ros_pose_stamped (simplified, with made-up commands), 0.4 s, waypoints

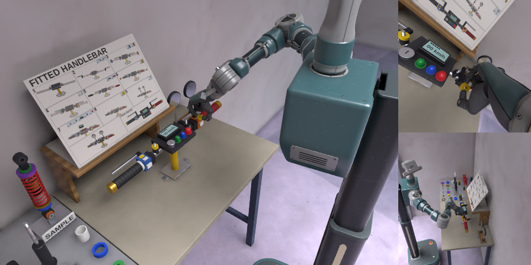R 468 -174 205, -1 0 -100, 98 -19 -1, 9, tips 18 30 107, 18 63 108, 7 44 66, -10 42 59, -22 40 53. Base. Camera -6 695 924, 38 -69 -62, -89 -46 -3
pose: {position: {x: 0.4685, y: -0.1744, z: 0.2048}, orientation: {x: -0.773, y: -0.635, z: 0.003, w: 0.005}}
gripper: {position: 0.0086}
thumb: {thumb_x: 0.0178, thumb_y: 0.0298, thumb_z: 0.1065}
index: {index_x: 0.0181, index_y: 0.0628, index_z: 0.1083}
middle: {middle_x: 0.0066, middle_y: 0.0439, middle_z: 0.0663}
ring: {ring_x: -0.0098, ring_y: 0.0417, ring_z: 0.0587}
little: {little_x: -0.0218, little_y: 0.0405, little_z: 0.0534}
base: {forward: 0.0000, left: 0.0000, turn_left: 0.000}

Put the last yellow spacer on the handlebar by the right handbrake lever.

pose: {position: {x: 0.5219, y: -0.1599, z: 0.1999}, orientation: {x: -0.769, y: -0.639, z: 0.000, w: 0.001}}
gripper: {position: 0.0049}
thumb: {thumb_x: 0.0175, thumb_y: 0.0317, thumb_z: 0.1054}
index: {index_x: 0.0188, index_y: 0.0585, index_z: 0.1067}
middle: {middle_x: 0.0066, middle_y: 0.0439, middle_z: 0.0662}
ring: {ring_x: -0.0099, ring_y: 0.0415, ring_z: 0.0593}
little: {little_x: -0.0216, little_y: 0.0405, little_z: 0.0534}
base: {forward: 0.0000, left: 0.0001, turn_left: 0.000}
